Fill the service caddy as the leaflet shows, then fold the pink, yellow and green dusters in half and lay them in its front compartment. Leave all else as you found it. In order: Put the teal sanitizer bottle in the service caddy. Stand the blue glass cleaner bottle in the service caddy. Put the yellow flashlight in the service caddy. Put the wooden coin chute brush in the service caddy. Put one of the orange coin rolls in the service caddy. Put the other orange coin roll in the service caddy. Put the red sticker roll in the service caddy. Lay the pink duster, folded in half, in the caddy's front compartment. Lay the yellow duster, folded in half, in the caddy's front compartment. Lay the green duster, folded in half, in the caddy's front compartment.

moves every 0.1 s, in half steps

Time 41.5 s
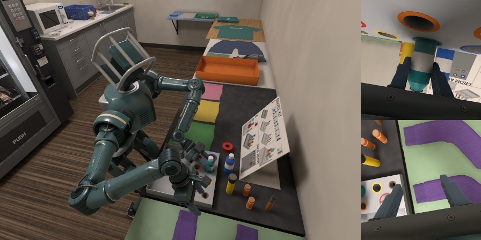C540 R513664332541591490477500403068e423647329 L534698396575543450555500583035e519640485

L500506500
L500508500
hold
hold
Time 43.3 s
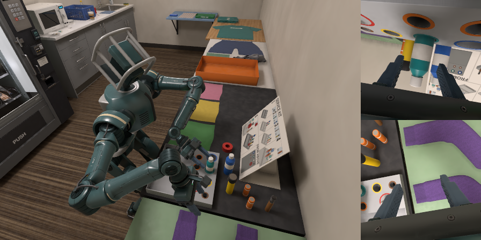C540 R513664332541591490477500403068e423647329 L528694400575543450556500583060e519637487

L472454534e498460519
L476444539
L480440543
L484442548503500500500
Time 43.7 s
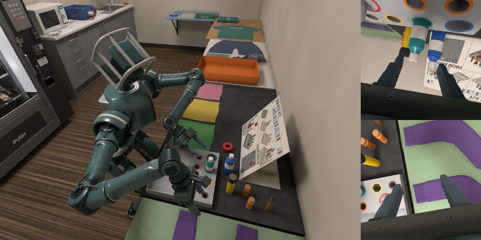C540 R513664332541591490477500403068e423647329 L523683409575543450556500583060e520628493

L491454556506506502500
L498472563511512506500
L507484570517514508500e501466596
L511492573520518507500e495468604
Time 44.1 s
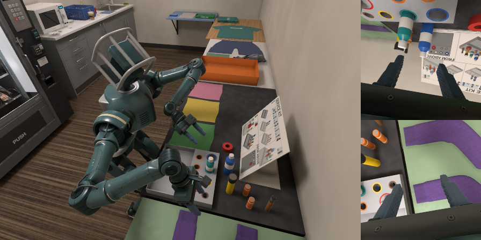C540 R513664332541591490477500403068e423647329 L522675423570549448562495579060e520620511

L509496574520518507500e490476607
L509498574518518509500e481482608
L512498574518518509500e474486608
L511496576520518507500e465490606
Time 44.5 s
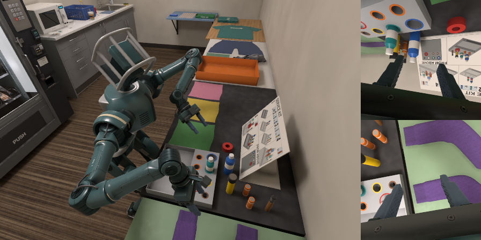C540 R513664332541591490477500403068e423647329 L524675437561559447571489569060e517616535

L509496574520518507500e459494602
L509498574518518509500e453498597
L511496576518518509500e450502590
L511496576520520507500e448510583
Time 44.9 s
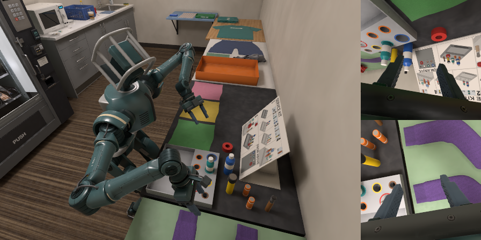C540 R513664332541591490477500403068e423647329 L527674454550570448581485557060e507616557

L511496576520520507500e449518574
L511496576520518507500e453524567
L510496577520518507500e457528558
L510496577520520507500
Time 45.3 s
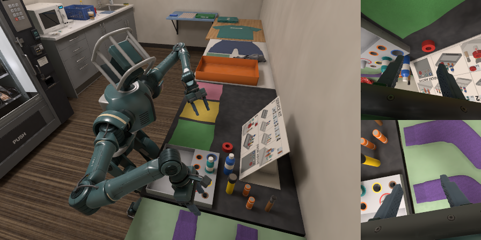C540 R513664332541591490477500403068e423647329 L530673473537580453590482541060e496621572

L511496578521520508500
L511496576521520508500
L510496577520520507500
L510496577520518507500
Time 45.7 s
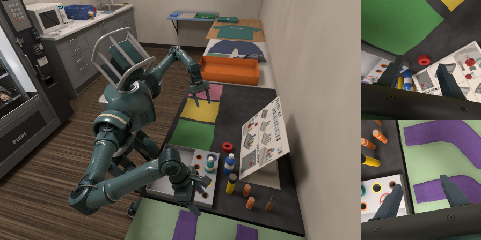C540 R513664332541591490477500403068e423647329 L532672490526588461595483524060e489629581

L511494578520518507500
L511494578520520507500e479512514
L511494578520520507500
L511494578520518507500
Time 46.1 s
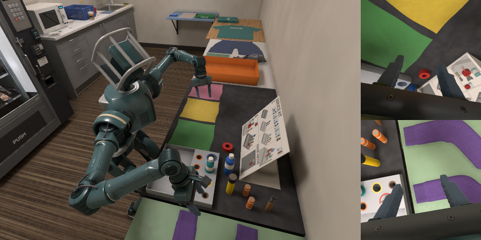C540 R513664332541591490477500403068e423647329 L535670507516594471599486508060e484632585

L513494580521518508500
L513494580521518508500
L511494578520518507500
L511496578520518507500
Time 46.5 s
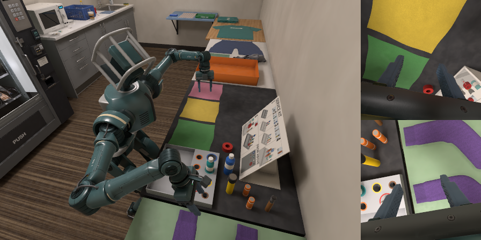C540 R513664332541591490477500403068e423647329 L537669525507598484599492493060e483635586

L513496572518516506500
L510494563516514505500e497494500
L508494553515512504500
L507496540510510503500
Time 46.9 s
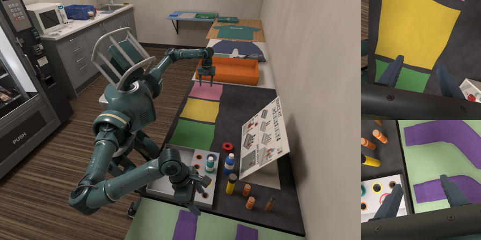C540 R513664332541591490477500403068e423647329 L540668539502600495598497481060e482635586

L506498532508508503500
L504498521506506502500
L502500511
L500500503
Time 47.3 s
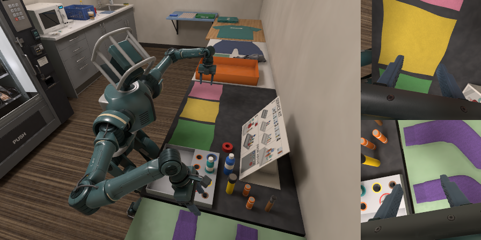C540 R513664332541591490477500403068e423647329 L541667544500600499597500476060e482635587

hold
hold
R504500508
R510500517
R514502528500502503500
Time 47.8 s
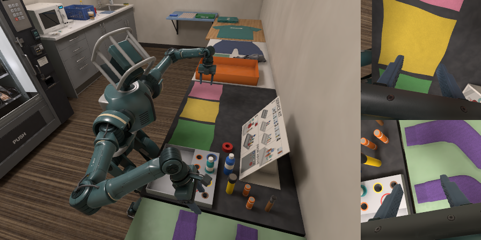C540 R514664334541591490477500403068e424647329 L541667544500600500597500477060e482635586

R518502536
R522502547500500503500
R526504555501498506500
R530504563502500507500
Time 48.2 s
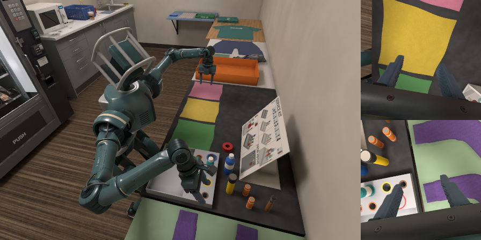C540 R519665344538592490477500403068e432646330 L541667544500600500597500477060e482635586

R535504571502500507503
R537504575
R537506575502500504500
R535504574502500507500
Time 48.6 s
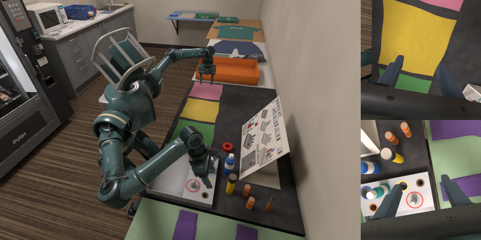C540 R526665358535593491476500403071e446646333 L541667544500600500597500477060e482635586

R537504575502500507500
R537504575501500506500
R535504574501500506500
R535504574502500504500
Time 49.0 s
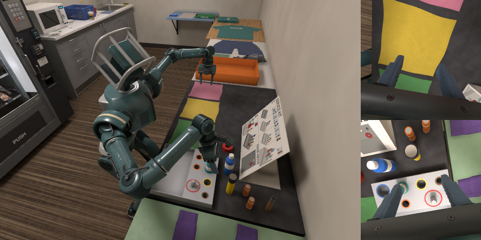C540 R535666376530595492476499403071e461644341 L541667544500600500597500477060e482635586

R537504575504500505500
R535506574502500507500
R536510572501498506500
R536516562500498503500
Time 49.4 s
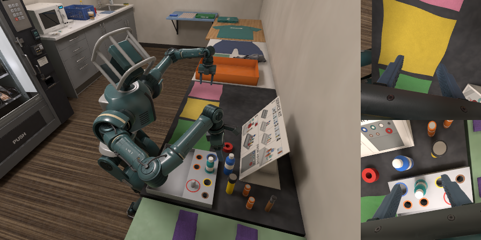C540 R543668392526596493476500403071e475643351 L541667544500600500597500477060e482635586

R532522547502500501500
R529526534
R524526525
R520520517
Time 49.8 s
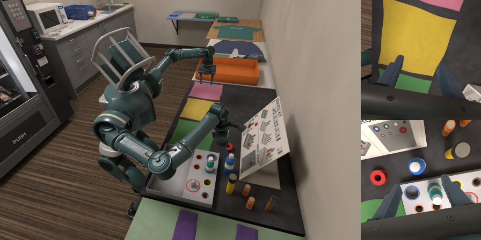C540 R549673401525597494476500403071e481644358 L541667544500600500597500477060e482635586

R513514512
hold
R502502501
hold
hold
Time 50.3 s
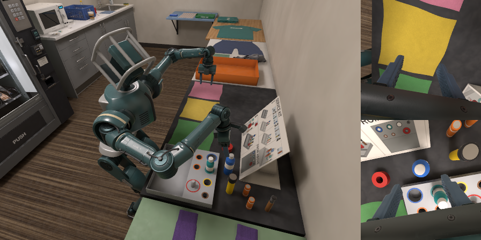C540 R551675402525597494476500403071e482645359 L541667544500600500597500477060e482635586

R503508500
R506516499
R510524497
R512528497
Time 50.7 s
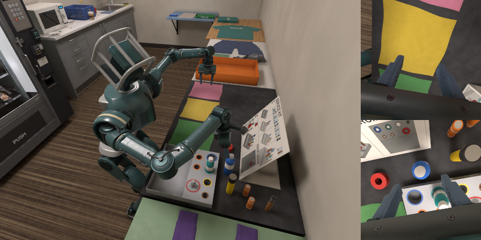C540 R552678402525597494477500403071e482646359 L541667544500600499597500477060e482635586

R515536496
R516542495
R515548496
R515548496500500500497
